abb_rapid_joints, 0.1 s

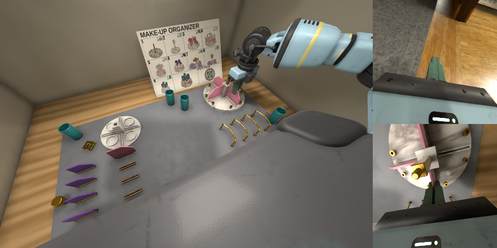R joints 127 68 -107 98 -87 81 26, 496 -428 894, 1 1 -100, 5 -100 -1, 3. L joints 30 19 -114 39 -85 45 -155, -161 267 388, -82 0 -57, 0 100 0, 0. Torso joints 397. Base. Head -25 56. Camera 182 -30 1289, 51 -24 -83, -42 -91 0
T_ROB_R: MoveAbsJ [127.4,68.5,-107.1,98.2,-87.4,81.2,26.1], vmax, fine, tool0;
T_ROB_R: g_MoveTo 3.0;
T_ROB_L: MoveAbsJ [29.8,18.5,-113.8,38.8,-84.8,44.9,-155.3], vmax, fine, tool0;
T_ROB_L: g_MoveTo 0.0;
Set_torso [397.0];
Set_base [0.0,0.0,0.0];
Set_head [-25.0,56.0];

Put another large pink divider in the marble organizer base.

T_ROB_R: MoveAbsJ [127.0,68.2,-107.3,98.1,-87.8,81.0,26.3], vmax, fine, tool0;
T_ROB_R: g_MoveTo 0.0;
T_ROB_L: g_MoveTo 0.5;
Set_base [-0.1,-0.1,0.0];
